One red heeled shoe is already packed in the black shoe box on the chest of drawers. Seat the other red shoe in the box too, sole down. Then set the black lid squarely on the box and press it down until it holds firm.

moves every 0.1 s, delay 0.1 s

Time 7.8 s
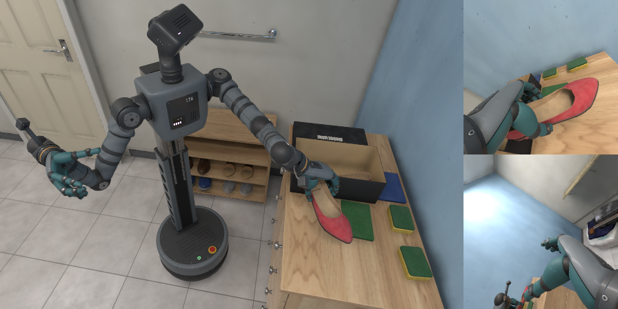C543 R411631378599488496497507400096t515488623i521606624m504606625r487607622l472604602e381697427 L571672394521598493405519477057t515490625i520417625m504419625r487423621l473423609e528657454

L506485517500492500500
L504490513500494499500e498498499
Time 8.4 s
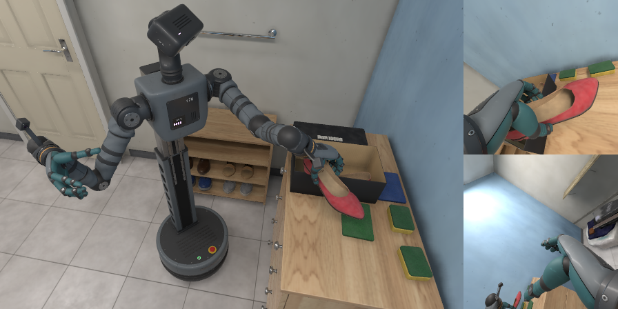C543 R411631378599488496497507400096t515488623i521606624m504606625r487607622l472604602e381697427 L575663403522597496410519460057t515490625i520417625m504420625r487423621l473423609e526654452

L513498534500483500500e487505493
L513501537501482500500e491504496
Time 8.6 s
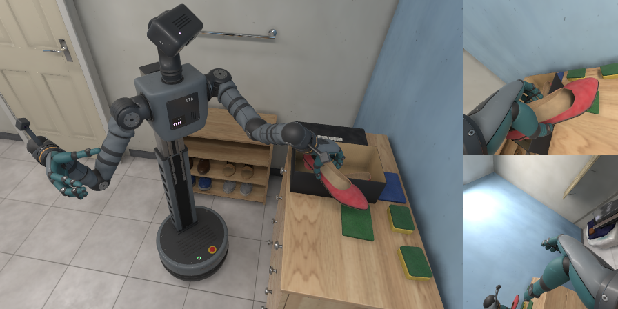C543 R411631378599488496497507400096t515488623i521606624m504606625r487607622l472604602e381697427 L578663409522598498415518450057t515490625i520417625m504420625r487423621l473423609e523656451

L513501536501482499500e494502498
L513501536501481499500e499498499
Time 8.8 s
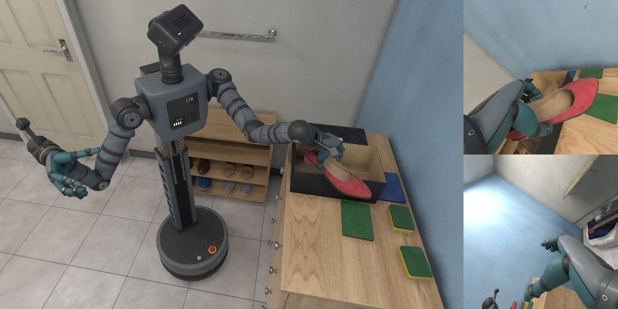C543 R411631378599488496497507400096t515488623i521606624m504606625r487607622l472604602e381697427 L581663417522598502423518439057t515490625i520417625m504420625r487423621l473423609e521657450

L513501536500481499500e501497500
L513501536500482499500e503497501
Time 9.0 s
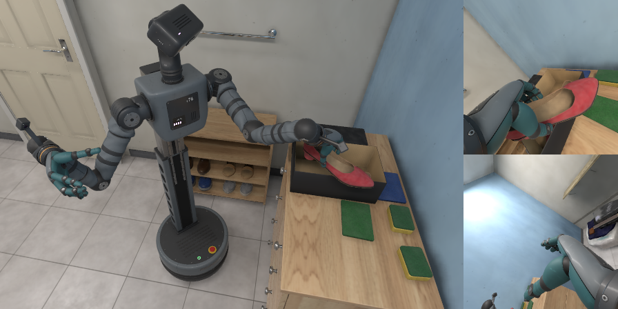C543 R411631378599488496497507400096t515488623i521606624m504606625r487607622l472604602e381697427 L583664425521598505432519429057t515490625i520417625m504420625r487423621l473423609e521658450

L513501536500482499500e506494501
L514500536500482499500e507493503
